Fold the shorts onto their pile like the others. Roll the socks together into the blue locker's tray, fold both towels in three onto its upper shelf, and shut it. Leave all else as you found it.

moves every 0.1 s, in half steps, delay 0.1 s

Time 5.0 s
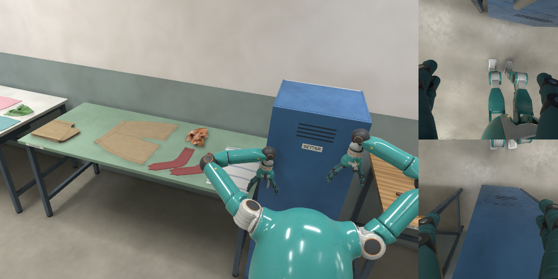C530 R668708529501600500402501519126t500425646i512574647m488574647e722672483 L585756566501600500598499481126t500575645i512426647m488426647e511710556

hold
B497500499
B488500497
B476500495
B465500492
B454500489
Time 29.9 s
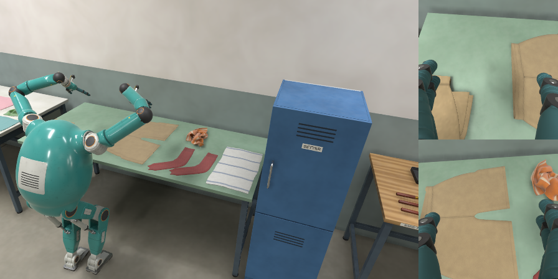C530 R393715736522571567595500469126t500425646i512574647m488574647e422686636 L274716776522571567595500470126t500575645i512426647m488426647e193700723

B517475513
B521471516
B523469517
B524467518
B524466518
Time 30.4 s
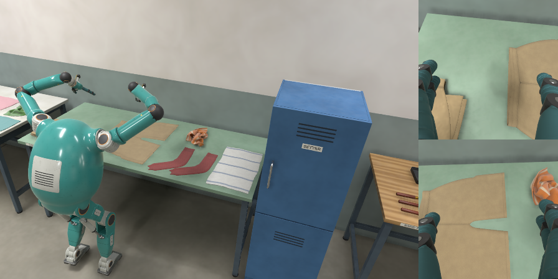C530 R404716747518571568597500474126t500425646i512574647m488574647e439686650 L284716780518571568597500475126t500575645i512426647m488426647e206700724

B523468517
B521471516
B517475514
B513481511
B510487507
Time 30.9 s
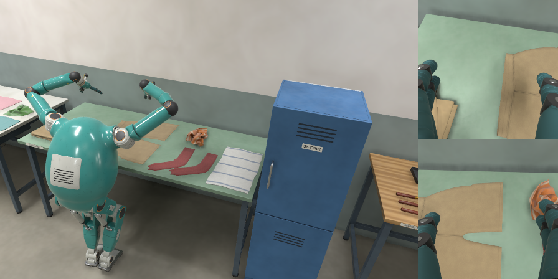C530 R416716761514571569598500481126t500425646i512574647m488574647e455686664 L294716786513571569598500481126t500575645i512426647m488426647e218700724

B505493504
hold
hold
hold
hold
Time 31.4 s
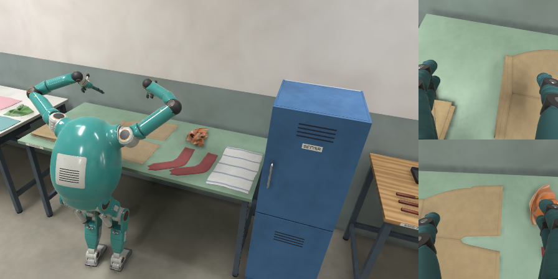C530 R417716762513571570598500481126t500425646i512574647m488574647e457686665 L294716786513571569598500482126t500575645i512426647m488426647e220700724

hold
hold
hold
hold
R502500501
R507500499
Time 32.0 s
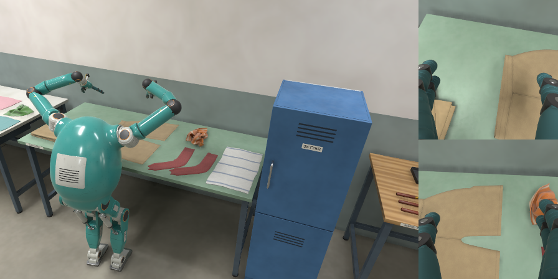C530 R417716762513571570598500481126t500425646i512574647m488574647e457686665 L295716786513571569598500482126t500575645i512426647m488426647e220700724

R514500498
R521500499500502500500
R528500498e505500485
R535500497502502501500e506500479
R539500497502502501500e510504476
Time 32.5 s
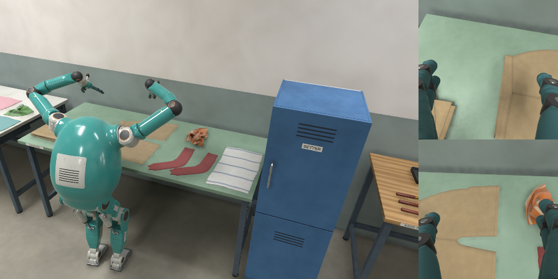C530 R425716762514570570598500480126t500425646i512574647m488574647e459687662 L295716786513571569598500482126t500575645i512426647m488426647e220700724

R545504496502504501500e512510477
R549506496e513512473
R553508493501502503500e514514471
R557510493502502505500e515518470
R559514494502502505500e517522471
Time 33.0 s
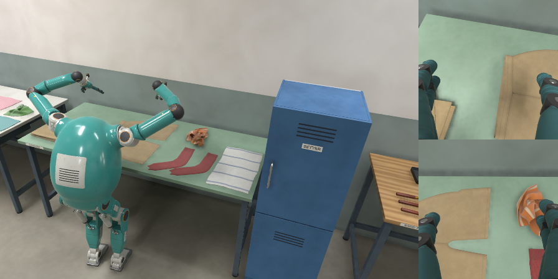C530 R437718760514570570597503478126t500425646i512574647m488574647e463691654 L295716786513571569598500482126t500575645i512426647m488426647e220700724

R560520492501502507500e519528471
R559526494503500508500e519532471
R556534495502500510500
R554538496502498510500
R552546499503498513500e521550481
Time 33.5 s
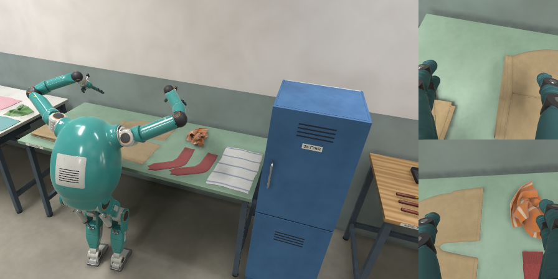C530 R454727759507570571597512478126t500425646i512574647m488574647e468700647 L295716786513571569598500482126t500575645i512426647m488426647e220700724

R547550504504500513500e520556488
R543552508504500515500e518558496
R544558511502502514500e516560504
R543566517499506515500e514566512
R538566523497508514500e511564523
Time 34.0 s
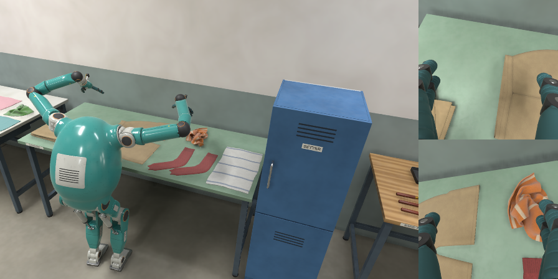C530 R464740762499569573594525477126t500425646i512574647m488574647e472716647 L295716786513571569598500482126t500575645i512426647m488426647e220700724

R530568529495510515500e508560533
R521566533493510514500e502556541
R510568538490508511500
R498568544489506508500
R485564548489504508500
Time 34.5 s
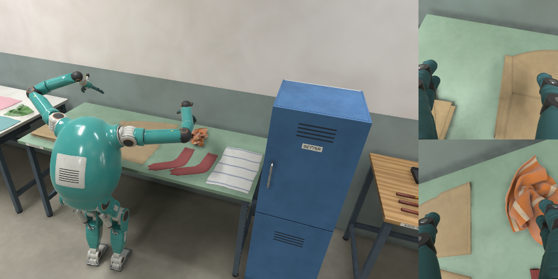C530 R469759771496574567589534468126t500425646i512574647m488574647e473731659 L295716786513571569598500482126t500575645i512426647m488426647e220700724

R474558552488502505500e486530567
R464552554487500503500e484518568
R457544554487498498500e479514568
R451536554488496496500e475510572
R449526553489496495500e472504569
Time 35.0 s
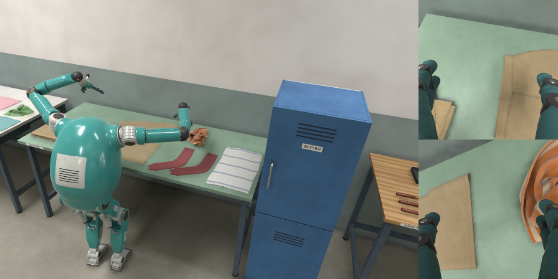C530 R458772786494581558588531465126t500425646i512574647m488574647e467737678 L295716786513571569598500482126t500575645i512426647m488426647e220700724

R446522549488496492500e470496568
R447514547490494488500e469488567
R451504545493494487500e468486560
R455500540494494486500e468484555
R460496536494496486500e469480549
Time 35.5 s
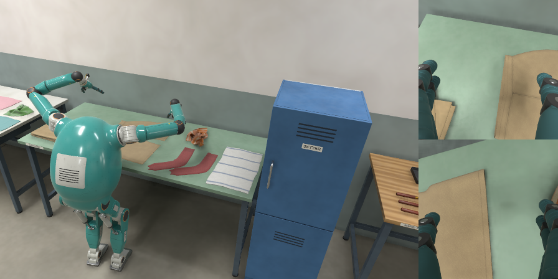C530 R444776799501586550593517468126t500425646i512574647m488574647e458734695 L295716786513571569598500482126t500575645i512426647m488426647e220700724

R463492533496496487500e469480545
R468486529496496487500e470478537
R471486526498496486500e474478534
R476488521499498488500e477482529
R480488517498498490500e479484523
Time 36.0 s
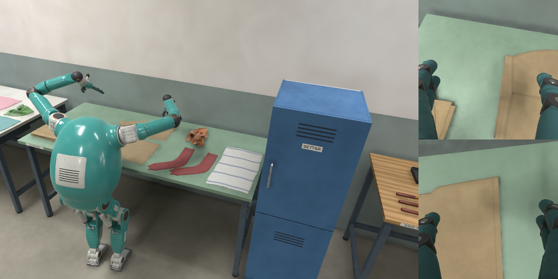C530 R436773805510587548595506470126t500425646i512574647m488574647e451729706 L295716786513571569598500482126t500575645i512426647m488426647e220700724

R487486513500498491500e484484519
R488492510499500493500
R494492508500500496500
hold
R500500500
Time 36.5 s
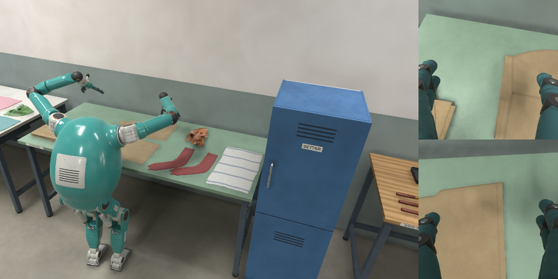C530 R434771808514587548596500471126t500425646i512574647m488574647e448726709 L295716786513571569598500482126t500575645i512426647m488426647e220700724

hold
hold
R500504504t500502500i500498500m500498500 L512522513497500501500t500497500i500503500m500503500
R503510508t500511500i500489500m500489500 L523542525496502500500t500489500i500511500m500511500
R504514511t500512500i500488500m500488500 L529550530495502502500t500488500i500512500m500512500
R504512511t500510499i500489499m500489499 L528548530495502502500t500490500i500511500m500511500
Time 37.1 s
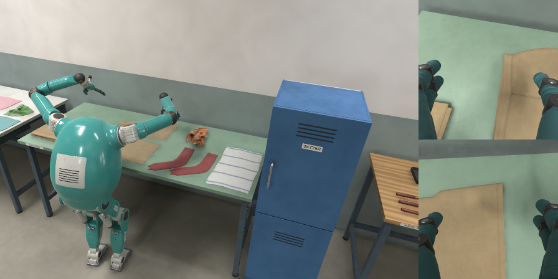C530 R434773810514587548596500471110t500436646i512563647m488563647e447727710 L300724791513573567598500481110t500564646i512437647m488437647e223703729

R504510509t500507499i500490499m500490499 L529550528496502500500t500492500i500511500m500511500
R503510508t500506500i500489500m500489500 L527550527496502500500t500494500i500511500m500511500
R502512510t500506500i500488500m500488500 L526550529495502502500t500494500i500511500m500511500
R502512510t500506500i500487500m500487500 L528548530496502503500t500494500i500511500m500511500
R504512511t500508500i500488500m500488500 L529550528497504501500t500493500i500511500m500511500
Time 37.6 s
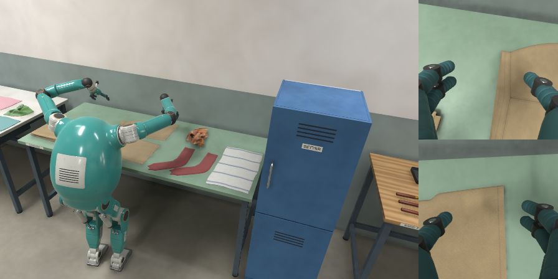C530 R435775812514587548596500471086t500444646i512547647m488547647e444729711 L306737798513576563598501479087t500555646i512452647m488452647e229709736

R504512511501500498500t500508500i500488500m500488500 L529550528496504500500t500492500i500511500m500511500
R502512510t500509500i500495500m500495500 L528550530496502500500t500492500i500505500m500505500
R503512508t500509500i500495500m500495500 L528550530495502502500t500491500i500505500m500505500e529518522
R504510509t500509500 L526548529495502502500t500491500i500504500m500504500e529514519
R504510509t500504500i500499500m500499500 L528548530496502500500t500491500
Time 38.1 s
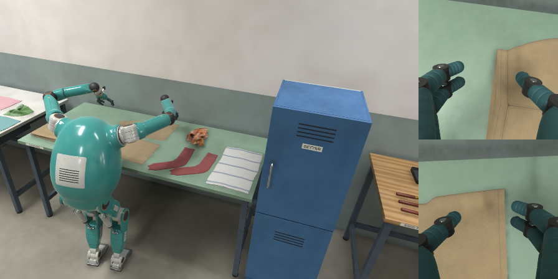C530 R436779815515586548596500471061t500458646i512536647m488536647e442730713 L314752807514580559597501476062t500542646i512463647m488463647e237714742

R502512510t500506499i500493499m500493499 L529550528496502500500t500498499i500505499m500505499
R502512510t500503500i500499500m500499500 L527550527495502502500t500488498i500512498m500512498
R504510511t500508499i500494499m500494499 L526548529t500496499i500503499m500503499
R504510511t500502500i500502500m500502500 L528548530497502501500t500499500i500497500m500497500
R502512510 L529550528496502500500i500494501m500494501
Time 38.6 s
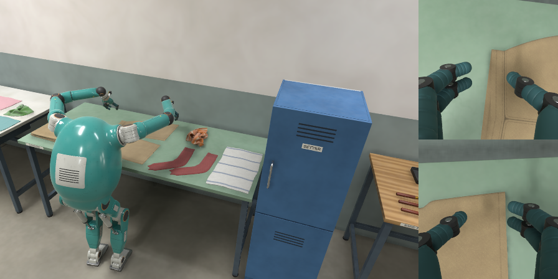C530 R437782818515586548596500471051t500465645i512533646m488533646e439731715 L322765815514583555597500475051t500535645i512467646m488467646e246721747

R503512508 L529550528496502500500
R503510508 L527548527495502502500
R504512511 L529548528495502502500
R504512511 L528550530496502500500
R504510511 L526550529496504500500
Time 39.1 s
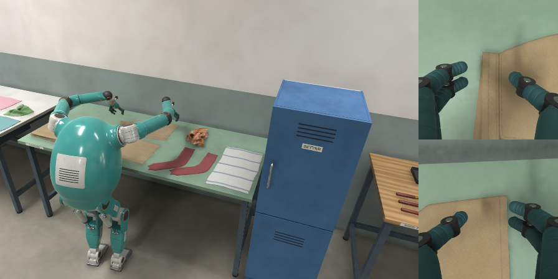C530 R438785820515586548596500471054t500464645i512535646m488535646e436733717 L330779823514585550596500473054t500536645i512465647m488465647e258728751

R502510510 L526550529
R503510508 L527544527497502501500
L517528515
R501502503
L498500499500500500500
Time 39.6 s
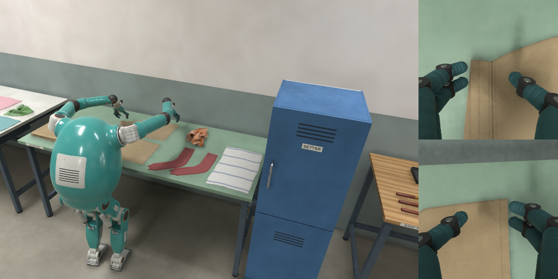C530 R438787822515586548596500471054t500464645i512535646m488535646e433734719 L334787827515586548596500471054t500536645i512465647m488465647e266733752

hold
hold
hold
R499512502500500496500 L505510503496500504500
R497522505499500493500 L510522507491500509500
R497530510497500492500 L514528507490500511500
